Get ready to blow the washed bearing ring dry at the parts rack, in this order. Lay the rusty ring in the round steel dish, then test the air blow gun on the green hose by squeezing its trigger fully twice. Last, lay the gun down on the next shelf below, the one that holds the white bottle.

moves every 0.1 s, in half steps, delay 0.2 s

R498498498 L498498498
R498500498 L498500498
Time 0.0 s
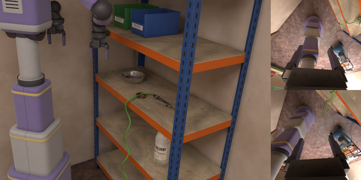C524 R459613597500600500598500478068e468546545 L402605622500600500597500478068e346559618

R498506498e500506502 L496506498e502508498
R496512498e502514502 L496512498e501518494
R496518498e502520502 L498518498e503526494
R498524498e502526502 L498524498e503532494
R498530498e502532502 L498532498e503536494
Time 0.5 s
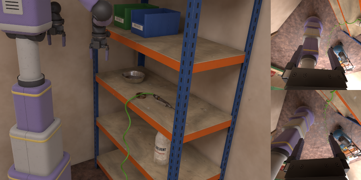C524 R459615597499600500598500478068e468547545 L402607622500600500598500478068e346561617

R498534498e502536502 L498536498e504540496
R498540498e500540504 L498542498e503544494
R498546498e498544504 L498548498e503546492
R498548498e498544504 L498548498e503544494
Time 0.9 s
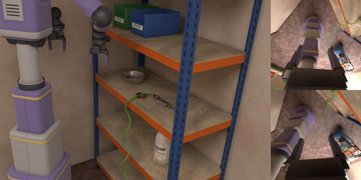C524 R459622597499600500598500478068e468554545 L402614622500600500598500478068e346569615

R498544498e500542504 L498542498e502544496
R496538498e502540502 L496538496e502544498
R496540498e500542502 L496540496e502544498
R498540496e500540502 L498540498e504544498
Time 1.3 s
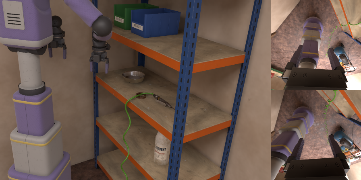C524 R459632597500600500598500478068e468563546 L402624622500600500598500478068e346579614

R498540498e502540502 L498540500e504544498
R498540498e502542502 L498540498e504544498
R498540498e500542502 L498542498e502544498
R498538498e502540502 L498540498e502542498
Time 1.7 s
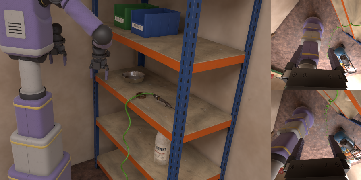C524 R459642597499600500598500478068e468572546 L402634622500600500597500478068e347589613

R498536498e502538502 L496536498e502542498
R498540498e500540504 L496540498e502542498
R498540498e500540504 L498540498e504542498
R498538498e502540502 L498538498e504542500
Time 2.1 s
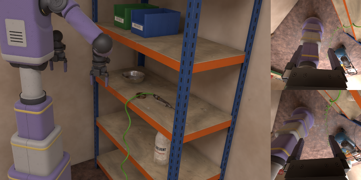C524 R459651597499600500598500478068e468581546 L402642622500600500597500478068e347599612

R498536498e502538502 L498538498e502542500
R498536498e502538502 L498538498e504542500
R498538498e502540502 L498538498e504542500
R498540498e500542504 L498540498e504544498
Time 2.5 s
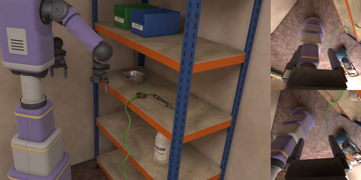C524 R459660597500600500598500478068e469590546 L402652622500600500597500478068e347608612

R498540498e500542504 L498540498e504544498
R498538498e502540504 L498538498e504542500
R498540498e502540504 L498540498e504542500
R496540498e502540504 L498540498e504544500
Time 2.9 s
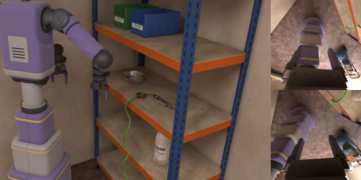C524 R459669597500600500598500478068e469598546 L402661622500600500597500478068e347618611

R498540498e500542504 L498542498e504544498
R498538498e500540504 L498540498e504544498
R498540498e502540504 L498540498e502542500
R498538498e502538504 L498538498e502542500
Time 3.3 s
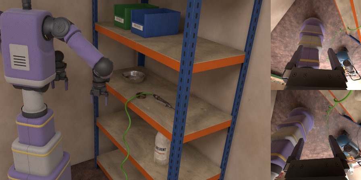C524 R459678597500600500598500478068e469607547 L402670622500600500597500478068e347628611

R498538498e502538504 L498538500e504542500
R498538498e502540504 L498540498e504542500
R498538498e502540504 L498540498e504544500
R498540498e502540504 L498540498e504544498
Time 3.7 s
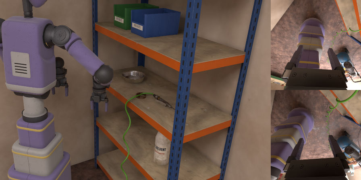C524 R459687597499600500598500478068e470615547 L402679622500600500597500478068e347637610

R500540498e500540504 L498540498e504544498
R500540498e500540504 L498540498e502544498
R498538498e502540504 L498538498e504544500
R498538498e502540504 L498540500e504544498
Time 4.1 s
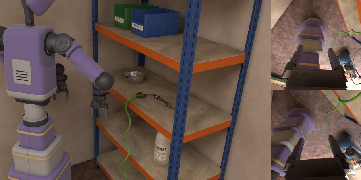C524 R459696597500600500597500478068e470624547 L402688622500600500597500478068e347647610

R498540500e503540506 L498540500e504544498
R498538500e503538506 L498538498e504544498
R498534498e504536504 L498536498e504544498
R498530498e506532503 L498530498e506544497
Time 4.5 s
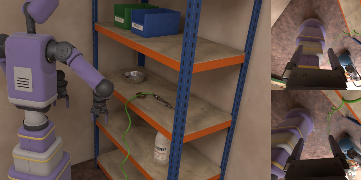C524 R459705597500600500598500478068e470633548 L402697622500600500597500478068e348657609

R498524500e506526503 L498522498e506538497
R498516498e504518504 L498516498e506526497
R498510498 L498512498e504514496
Le504504496
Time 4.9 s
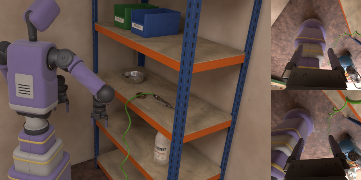C524 R459712597500600500598500478068e472639548 L402704622500600500598500478068e348667608

hold
L498500500
hold
hold
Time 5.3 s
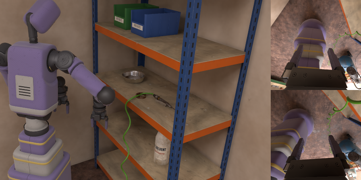C524 R459713597500600500598500478068e472640548 L402705622500600500597500478068e349668607

hold
R500508498e502508504 L500508498e508514485
R498524498e505520506 L500524498e515534470
R498534498e507530507 L498536498e516546466
R500532498e507530507 L498534498e516544466
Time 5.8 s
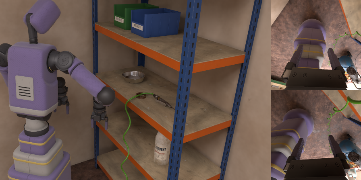C524 R459715597499600500598500478068e472641549 L402707622500600500598500478068e349669606

R500522498e505520506 L498522498e518530468
R498508500e505506506 Le515512474
hold
hold
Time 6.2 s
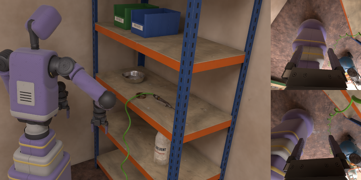C524 R459721597500600500597500478068e473647550 L402713622500600500597500478068e352678599

hold
R507476505504504498460
R516452514507508495460
R525430523509512493460
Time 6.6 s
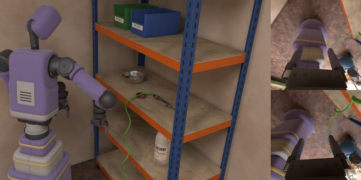C524 R459720597500600500597500477068e474646550 L402713622500600500597500478068e353678597

R532412531511516493460e518452498
R534404532513516492470e504468483
R536402532513516490500e496488482
R536402532513516490500e497496490
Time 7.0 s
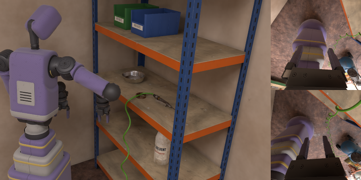C524 R465704603505600508595498468029e478637550 L402713622500600500597500478068e353678597

R536402532513518490500
R536402532513518490500
R538404536515518490500
R549416543517522488500
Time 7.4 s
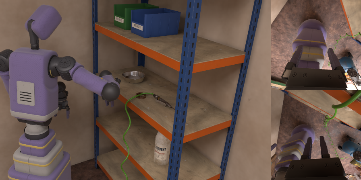C524 R474682610513598516590496456021e477635547 L402713622500600500597500478068e353678597

R562434551519526486500
R574464562522528485500
R582488569524528483500
R584500569524530483500
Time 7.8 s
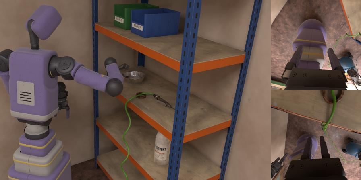C524 R485667621524594525580495441021e480632553 L402713622500600500597500478068e353678597

R580504565524530483500
R566502551520524486500
R546500535515516490500
R524498519
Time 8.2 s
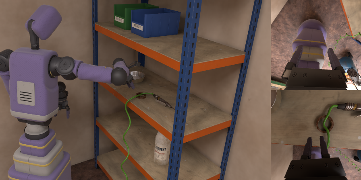C524 R503668636541585533565498424021e484623563 L402713622500600500597500478068e353678597

R507498505504502498500
hold
hold
hold
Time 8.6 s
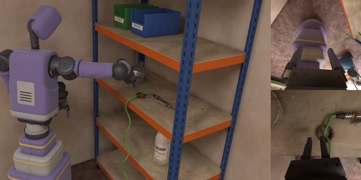C524 R508668640545582535561500421021e485618568 L402713622500600500597500478068e353678597

hold
R498496496
R495496494
hold
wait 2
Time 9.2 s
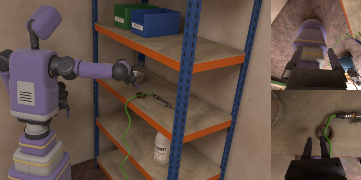C524 R508668639545582535561500421021e485618567 L402713622500600500597500478068e353678597

R498496498 L498500500
Re500504504 L498506498e504506502
Re500514502 L498512498e504514502
Re500520502 L498518498e504520502
R498496498e500526502 L498524498e504526504
Re500532502 L498528498e502530504
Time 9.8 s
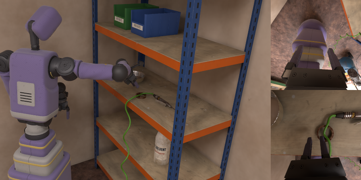C524 R508668639545582535561500421021e485620567 L402715622500600500597500478068e353680597

Re500536502 L498532500e504536504
Re500536504 L498536500e504538504
Re501536506 L498538498e502540504
Re501536508 L498540498e502540504
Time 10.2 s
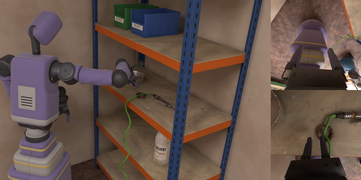C524 R508667639545582535561500421021e485628566 L402721622500600500597500478068e353687597

Re503536510 L500540498e502540504
R498496498500502498500e503534510 L500538498e505540506
Re503532512 L498536498e505542506
R498498498e503530510 L498532500e504538504
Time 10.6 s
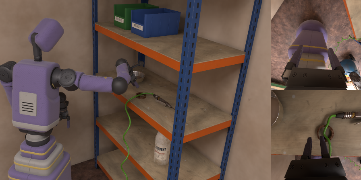C524 R508667639545582535561500421021e485637567 L402730622500600500598500478068e353695597

R498500498500500500500e501524510 L498526500e504530504
Re501518508 L498522500e502524504
Re501512508 L498518498e502520504
R498500498 L500512498e502512504
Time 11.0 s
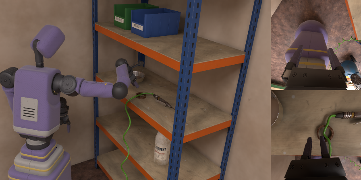C524 R508667639546582535561500420021e486644569 L402738622500600500597500478068e353704597

Le502504504
L498500500
hold
hold
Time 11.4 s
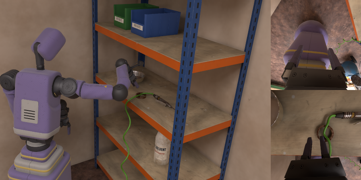C524 R508667639546582535561500420021e486646569 L402740622500600500597500478068e353707598

R502514500
R508528503
R511536505
R511538507
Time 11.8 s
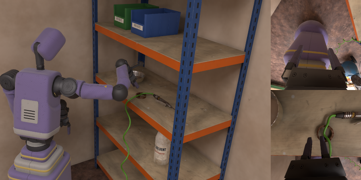C524 R508669639546582535560500420021e486646569 L402740622500600500597500478068e353707598

R509536505
R506528503
R502516502
hold
